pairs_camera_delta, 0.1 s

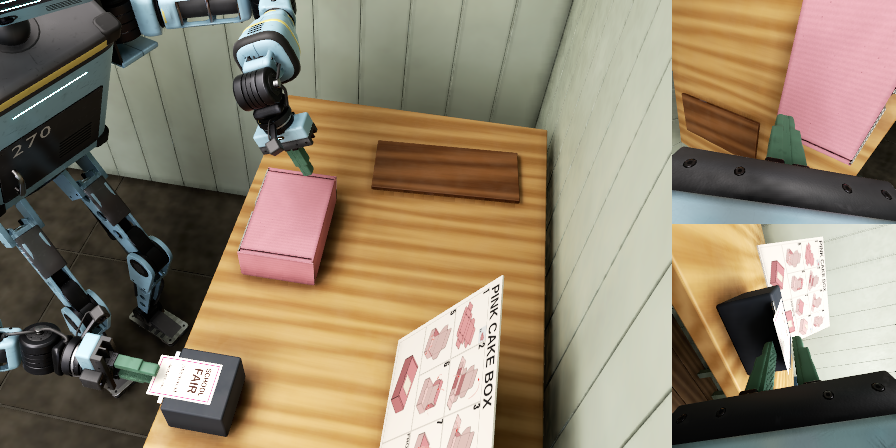R -320 261 1142, 98 19 -10, 5 -64 -77, 22. L -60 -114 1340, 40 65 65, -89 13 43, 0. Base. Camera 1118, -1 -64 -77

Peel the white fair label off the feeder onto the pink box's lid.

R: position x=+4 y=+1 z=-1 rotation rx=+0.0 ry=+0.1 rz=+0.3 | L: position x=+0 y=+0 z=+0 | base forward=+0 left=+0 turn_left=+0.0
